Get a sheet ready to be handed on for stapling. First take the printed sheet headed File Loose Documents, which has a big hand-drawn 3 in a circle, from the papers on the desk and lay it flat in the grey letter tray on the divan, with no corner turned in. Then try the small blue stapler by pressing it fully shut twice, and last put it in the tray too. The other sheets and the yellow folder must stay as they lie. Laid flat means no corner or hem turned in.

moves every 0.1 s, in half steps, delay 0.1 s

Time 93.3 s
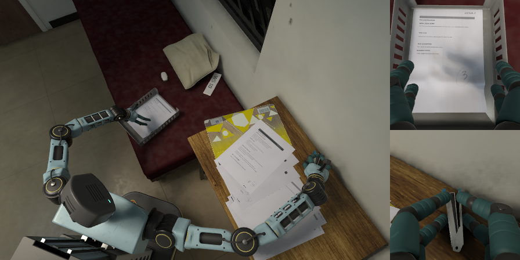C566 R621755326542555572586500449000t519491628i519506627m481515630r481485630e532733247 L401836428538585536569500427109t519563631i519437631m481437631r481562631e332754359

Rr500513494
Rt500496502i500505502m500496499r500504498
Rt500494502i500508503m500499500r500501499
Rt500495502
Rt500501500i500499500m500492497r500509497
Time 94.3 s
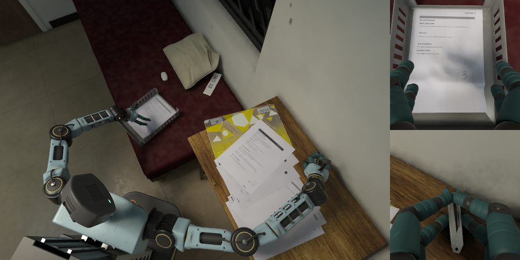C566 R621755326542555572586500449000t519492628i519504627m481514630r481485630e532733247 L401836428538585536569500427109t519563631i519437631m481437631r481562631e332754359

Rt500494503i500508503m500499500r500501500
Rt500495502
Rt500501500i500499500m500491497r500509497
Rt500507497i500491496m500485494r500516494
Rm500484494
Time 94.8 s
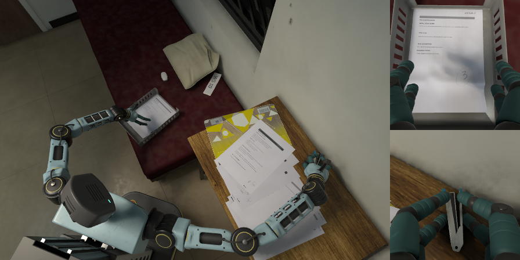C566 R621755326542555572586500449006t519488630i519509629m481516631r481483631e532733247 L401836428538585536569500427109t519563631i519437631m481437631r481562631e332754359

Rm500486494
Rt500502499
Rt500496501i500505502m500496498r500504498
Rt500494502i500508503m500499499r500502499
Ri500507503r500502499
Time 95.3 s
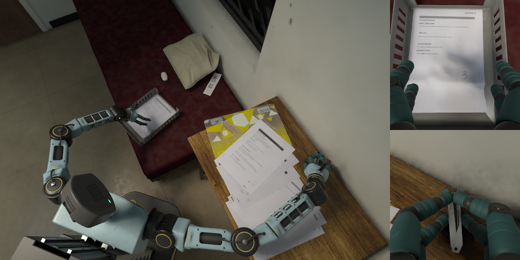C566 R621755326542555572586500449000t519491628i519505627m481514630r481485630e532733247 L401836428538585536569500427109t519563631i519437631m481437631r481562631e332754359

Rt500501500i500499500m500491497r500509497
Rt500506498i500491496m500484494r500515494
Rt500507497i500490495
Rt500504498
Ri500497498
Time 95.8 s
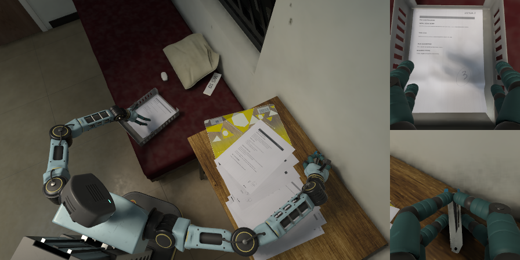C566 R621755326542555572586500449000t519491628i519504626m481514630r481485630e532733247 L401836428538585536569500427109t519563631i519437631m481437631r481562631e332754359

Rt500496502i500505503m500496499r500504499
Rt500494503i500508504m500499500r500502500
Rt500495502i500507503
Rt500501500i500499500m500492497r500509497
Rt500507497i500491496m500485494r500515494
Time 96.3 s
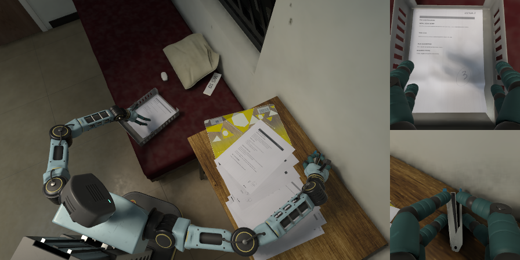C566 R621755326542555572586500449008t519486630i519510629m481517631r481483631e532733247 L401836428538585536569500427109t519563631i519437631m481437631r481562631e332754359

Ri500490495m500484494r500516493
Rm500486494
Rt500502499i500497498
Rt500496501i500505502m500496498r500504498
Rt500494502i500508503m500499499r500501499
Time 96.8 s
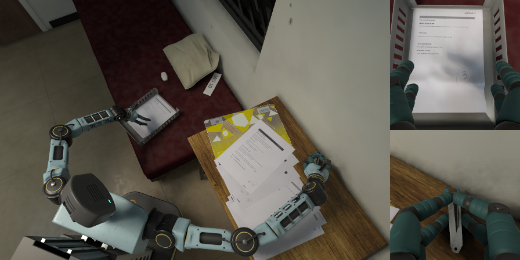C566 R621755326542555572586500449000t519491628i519504627m481514630r481486630e532733247 L401836428538585536569500427109t519563631i519437631m481437631r481562631e332754359

hold
Rt500501500i500499500m500491497r500509497
Rt500507497i500491496m500485494r500516494
Rm500484494
Rm500486495
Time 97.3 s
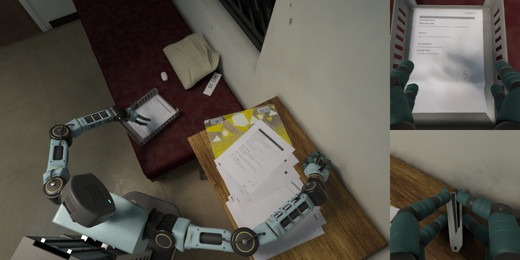C566 R621755326542555572586500449000t519491628i519506627m481514630r481485630e532733247 L401836428538585536569500427109t519563631i519437631m481437631r481562631e332754359

Rt500502500
Rt500496502i500505502m500496499r500504499
Rt500494503i500508503m500499500r500501500
Rt500495502
Rt500501500i500499500m500492497r500509497
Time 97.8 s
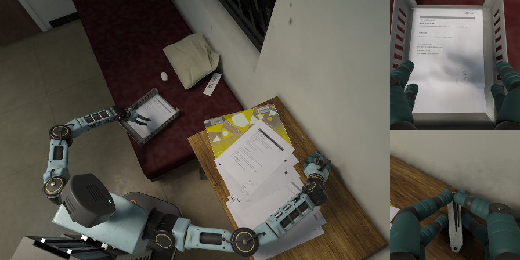C566 R621755326542555572586500449006t519487630i519509628m481516631r481483631e532733247 L401836428538585536569500427109t519563631i519437631m481437631r481562631e332754359

R498498499t500507497i500491496m500485494r500516494
Ri500490496
R498498499t500504498
hold
Rt500496501i500505502m500496498r500504498
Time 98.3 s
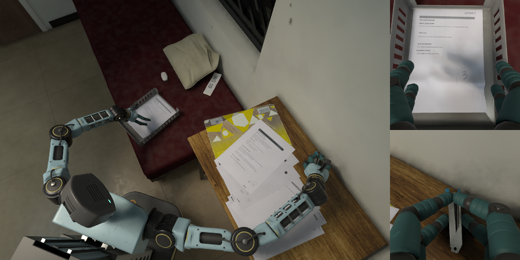C566 R621755326542555572586500449000t519491628i519504627m481514630r481486630e532733247 L401836428538585536569500427109t519563631i519437631m481437631r481562631e332754359

Rt500494502i500508503m500499499r500501499
Rm500498500
Rt500501500i500499500m500491497r500509497
Rt500507497i500491496m500485494r500515494
Rm500485494r500516494
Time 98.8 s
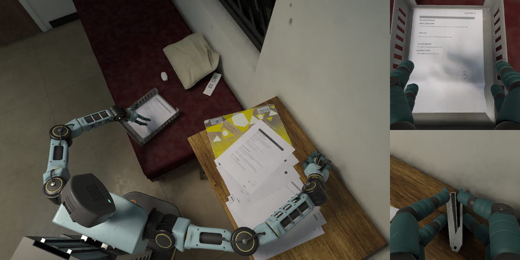C566 R621755326542555572586500449006t519487629i519509629m481516630r481484630e532733247 L401836428538585536569500427109t519563631i519437631m481437631r481562631e332754359

Rt500504498
Rr500513495
Rt500495502i500506502m500497499r500503499
Rt500494503i500508503m500499500r500501500
Rt500495502
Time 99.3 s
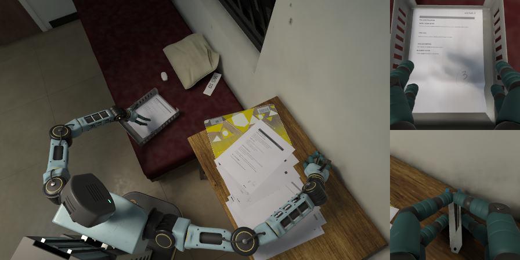C566 R621755326542555572586500449001t519489628i519506627m481515630r481485630e532733247 L401836428538585536569500427109t519563631i519437631m481437631r481562631e332754359

Rt500502500i500498500m500491497r500509497
Rt500507497i500490496m500484494r500516494
hold
hold
Ri500497498
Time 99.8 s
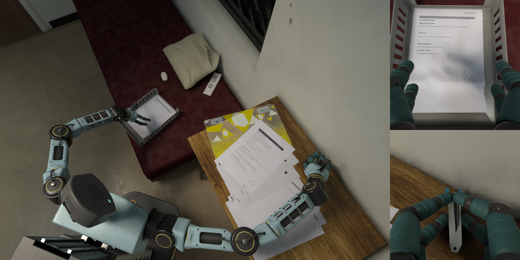C566 R621755326542555572586500449000t519491628i519504627m481514630r481485630e532733247 L401836428538585536569500427109t519563631i519437631m481437631r481562631e332754359

Rt500495502i500506503m500497499r500503499
Rt500494502i500508503m500499499r500501499
hold
Rt500502500i500498499m500491497r500509497
Rt500507497i500490495m500484494r500516494
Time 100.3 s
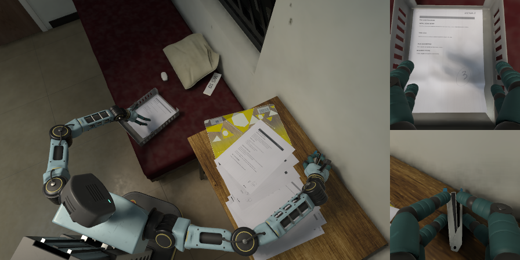C566 R621755326542555572586500449008t519486630i519510629m481517630r481483631e532733247 L401836428538585536569500427109t519563631i519437631m481437631r481562631e332754359

hold
Rt500504498i500494497
Ri500497499m500487495
Rt500495502i500506503m500497499r500503499
Rt500494503i500508504m500499500r500502500
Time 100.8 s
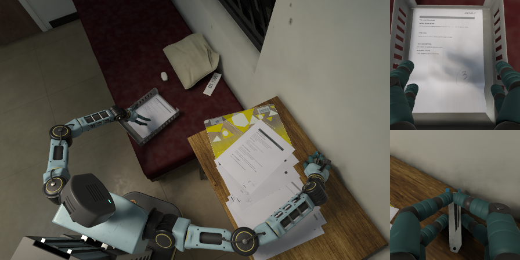C566 R621755326542555572586500449000t519491628i519505626m481514630r481485630e532733247 L401836428538585536569500427109t519563631i519437631m481437631r481562631e332754359

Rt500495502i500507503
Rt500502499i500498499m500491496r500509496
Rt500507497i500490496m500484494r500516494
Ri500490495
Ri500494497m500486495
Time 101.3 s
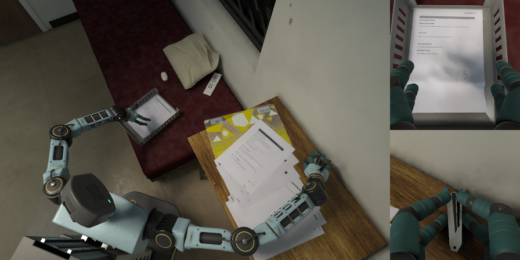C566 R621755326542555572586500449000t519491628i519505627m481514630r481485630e532733247 L401836428538585536569500427109t519563631i519437631m481437631r481562631e332754359

hold
Rt500496502i500507503m500497499r500503499
Rt500495502i500508503m500499499r500501499
Rt500495502
Rt500501500i500498499m500491497r500510497
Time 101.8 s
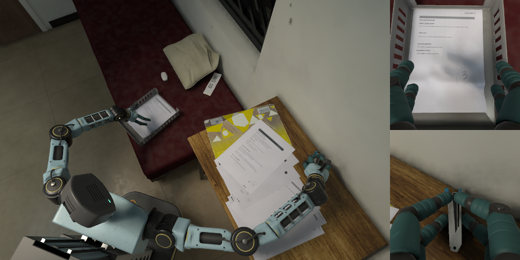C566 R621755326542555572586500449006t519488630i519509629m481516631r481483631e532733247 L401836428538585536569500427109t519563631i519437631m481437631r481562631e332754359

Rt500507497i500490496m500484494r500516494
hold
Rt500504498
Rt500499500i500499499m500490496r500510496
Rt500494503i500508503m500499500r500501500
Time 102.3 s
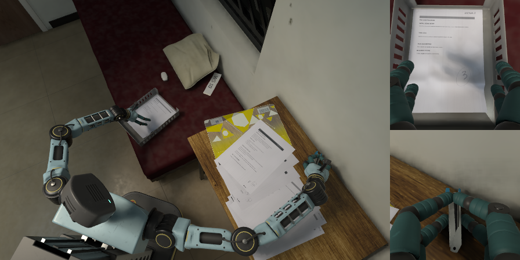C566 R621755326542555572586500449000t519491628i519504627m481514630r481485630e532733247 L401836428538585536569500427109t519563631i519437631m481437631r481562631e332754359

Rt500495502
Rt500497501i500505502m500496499r500504499
Rt500504498i500495498m500489495r500512495
Rt500507497i500490495m500484493r500516493
Ri500491496m500485494
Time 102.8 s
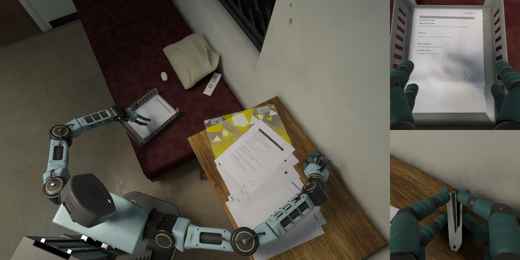C566 R621755326542555572586500449003t519489629i519508628m481515630r481484630e532733247 L401836428538585536569500427109t519563631i519437631m481437631r481562631e332754359

Rt500503499
Rt500500501i500499500m500490496r500510496
Rt500494502i500508503m500499500r500501500
hold
Rt500497501i500505502m500496499r500504499
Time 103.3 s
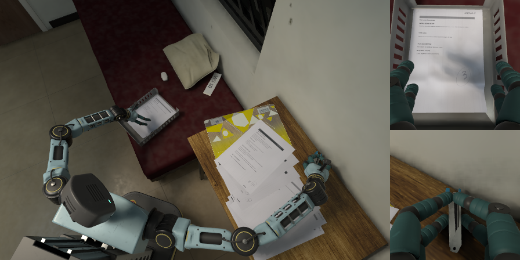C566 R621755326542555572586500449003t519488629i519507628m481516630r481484630e532733247 L401836428538585536569500427109t519563631i519437631m481437631r481562631e332754359

Rt500504499i500496498m500489496r500512496
Rt500507497i500490496m500484494r500516494
Rm500485494
hold
Rt500500501i500499500m500490496r500510496
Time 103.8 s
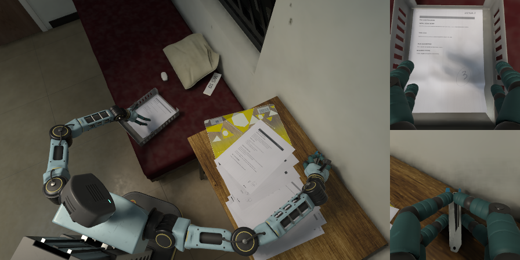C566 R621755326542555572586500449000t519491628i519504627m481514630r481486630e532733247 L401836428538585536569500427109t519563631i519437631m481437631r481562631e332754359

Rt500494502i500508503m500499499r500501499
R494492498 L501494496500502500500t500499500i500502500m500503501r500497501
R485472493t500498500i500503501m500494498r500506498 L510478488501506498500t500495501i500507502m500509502r500491502
R473450488t500505498i500494497m500487495r500514495 L522456480500510497500t500498500i500502500m500502500r500498500
R458426485501498498500t500507498i500490496m500484494r500516494 L534432469501514496500t500493501i500510502m500511502r500489502
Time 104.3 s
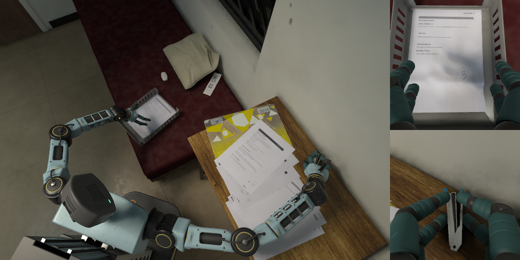C566 R620753326542555572586500449007t519487629i519510629m481516630r481483631e532733245 L402834427539585536567500426104t519560632i519440632m481441632r481558632e331753359

R444418492501494498500i500492496 L543416461502518494500t500498499i500502499m500500499r500500499
R423430514500484500500i500496498m500487495 L551406454502522494500t500495501i500507501m500508501r500491501
R408452538500474500500t500498501i500502501m500493498r500507498 L552402450501524493500t500501499i500496498m500497498r500503498
R399474558500464500500t500494502i500508503m500499500r500501500 L554398449501524493500t500496500i500503500m500504500r500496500e486460498
R396488567500460500500 L551398446501524493500t500501499i500497499m500498499r500502499e488458498
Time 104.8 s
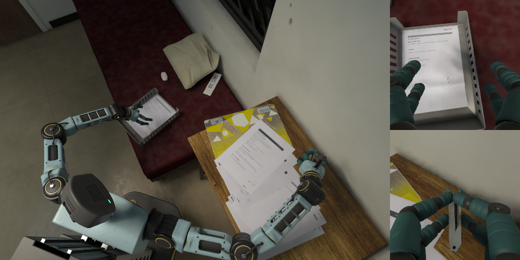C566 R606740328535554576591500458000t519490629i519505627m481515630r481485630e531737240 L412816418547583531556499417095t519556632i519445632m481446632r481553632e327746358

R394496570500458500500t500499501i500502501m500494498r500506498 L551396446501524493500t500499500i500501500
R391498568500456500500t500505498i500493497m500486495r500514495 L549396445501526493500t500493501i500510501m500511501r500489501
R386500564500456500500t500507497i500490495m500484493r500516493 L546396445501526493500t500496500i500503499m500503500r500498500
R386500558499456502500i500492497m500485494 L543396442501526493500t500496499i500502499m500503499r500497499
R382500553500454503500i500496498 L543396440501524493500t500499499i500501499m500500499r500501499
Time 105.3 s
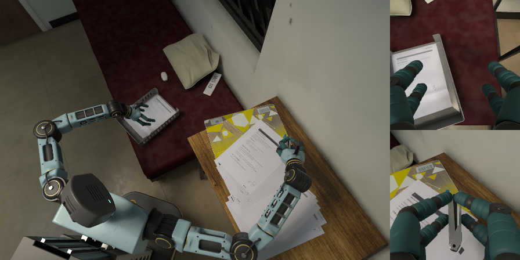C566 R584739343512555583599499486000t519491628i519504626m481514630r481485630e531735242 L423794407556580523541498409084t519550632i519450632m481451632r481548632e325738358

R381500549500454503500t500498501i500503501m500493497r500507497 L543394440501524493500t500496500i500507500m500507500r500493500
R380500543502454501500t500494502i500508503m500499499r500501499 L540396440501524493500t500498500i500500499m500501500r500499500
R377502538500454500500t500495502m500499500 L539394438501526493500t500496500i500504500m500503500r500497500
R374502532500452500500t500499500i500502501m500494498r500506498 L536394439502526491500t500496500i500505500m500505500r500495500e510468501
R373502527500452500500t500505498i500493497m500487495r500514495e501490517 L534394437502526491500t500499500i500501500m500500499r500500499e514464502
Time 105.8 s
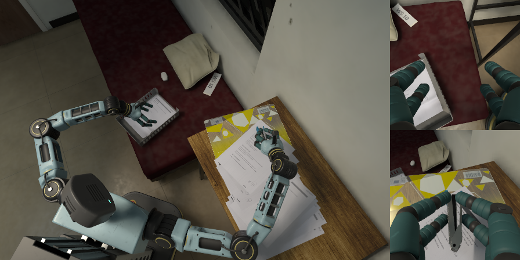C566 R558740353485555582598499519008t519486630i519510629m481517631r481483630e532732244 L432772394563577514524498403078t519546631i519452631m481454631r481546631e326732358

R374500519502452501500t500507497i500490496m500484494r500516494 L533394436501524493500t500496500i500506500m500505500r500495500
R372502512500450503500t500505498 L531396435502524494500t500488499i500516499m500515499r500484499
R373500505500450503500i500496498m500487495 L528396435502524494500t500496500i500504500m500503500r500497500
R372500500499450502500t500498501i500503501m500493497r500507497 L526400438501524493500t500493500i500510499m500511499r500489499
R375500494500450500500t500494502i500508503m500499499r500501499 L523406441501522493500t500502500i500497500m500497500r500504500
